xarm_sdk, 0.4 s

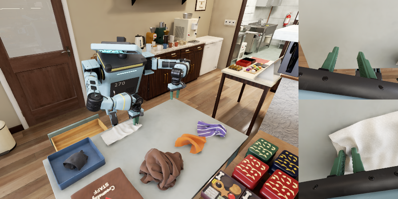R 383 -52 816, 1 -11 -99, 20 -97 11, 17. L 448 270 989, 0 0 -100, -10 -99 0, 44. Base. Camera 1312 -495 1649, -73 45 -51, 52 85 0
right.set_servo_cartesian([383.2, -51.9, 816.1, 173.7, 0.5, 11.6])
right.set_gripper_position(128)
left.set_servo_cartesian([447.7, 270.1, 988.9, -179.7, 0.2, -5.8])
left.set_gripper_position(342)
base.move(0.0, 0.0, 0.0)

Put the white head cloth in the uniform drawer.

right.set_servo_cartesian([381.1, -41.2, 821.6, 171.8, 0.2, 11.6])
right.set_gripper_position(244)
left.set_servo_cartesian([447.9, 270.0, 989.1, -179.7, 0.2, -5.8])
base.move(0.0, 0.1, 0.0)
